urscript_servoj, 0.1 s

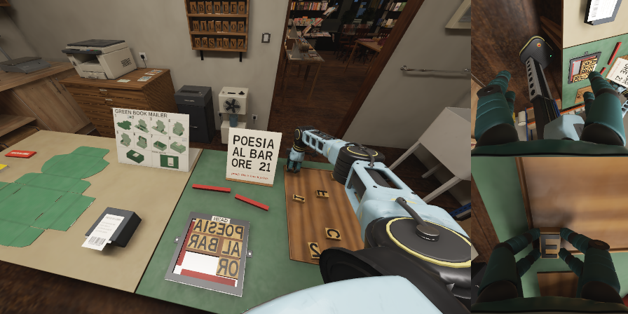R joints 61 52 -77 37 87 -71 -159, 507 -543 29, 0 0 -100, -79 61 0, 27, tips 18 -20 131, 19 23 131, -19 22 131, -19 -21 131. L joints 95 119 -71 117 -57 109 -36, 245 432 349, 0 -39 -92, 72 -64 27, 112, tips 19 66 131, 19 -66 131, -19 -66 131, -19 66 131. Torso joints 801. Base. Camera 127 -35 654, 65 -30 -70, -42 -91 0
servoj([1.0710, 0.9027, -1.3366, 0.6373, 1.5243, -1.2316, -2.7812]) # right
rq_move(194) # right
set_thumb([0.018, -0.020, 0.131]) # right
set_index([0.019, 0.023, 0.131]) # right
set_middle([-0.019, 0.022, 0.131]) # right
set_ring([-0.019, -0.021, 0.131]) # right
servoj([1.6495, 2.0730, -1.2447, 2.0466, -0.9908, 1.9101, -0.6241]) # left
rq_move(0) # left
set_thumb([0.019, 0.066, 0.131]) # left
set_index([0.019, -0.066, 0.131]) # left
set_middle([-0.019, -0.066, 0.131]) # left
set_ring([-0.019, 0.066, 0.131]) # left
set_torso([0.801])
set_base([0.000, 0.000, 0.0000])

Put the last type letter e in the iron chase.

servoj([1.0751, 0.9258, -1.3374, 0.6786, 1.5201, -1.2399, -2.7612]) # right
rq_move(227) # right
set_thumb([0.018, -0.010, 0.128]) # right
set_index([0.019, 0.007, 0.126]) # right
set_middle([-0.019, 0.008, 0.126]) # right
set_ring([-0.019, -0.007, 0.126]) # right
